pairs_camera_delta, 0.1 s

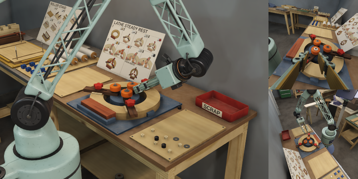R 34 -11 1618, -61 27 74, 67 -33 67, 39. Camera 827, -1 -90 -43

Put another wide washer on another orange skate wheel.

position x=+33 y=+28 z=-29 rotation rx=-0.5 ry=-2.4 rz=-0.8
